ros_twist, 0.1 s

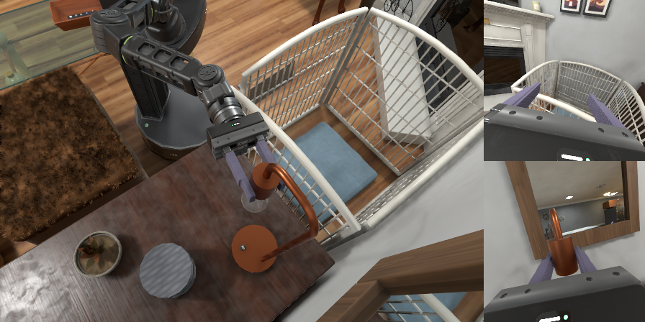R 483 -878 449, 53 -85 5, -85 -53 1, 47. L 524 208 264, 85 -40 -34, -44 -89 -6, 110. Camera 441 -1070 928, -1 44 -90, 99 13 6

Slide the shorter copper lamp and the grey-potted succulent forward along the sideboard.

right_twist: {linear: {x: -0.053, y: 0.066, z: -0.001}, angular: {x: 0.00, y: 0.00, z: 0.00}}
right_gripper: {position: 0.038}
left_twist: {linear: {x: 0.000, y: 0.000, z: 0.000}, angular: {x: 0.00, y: 0.00, z: 0.00}}
left_gripper: {position: 0.110}
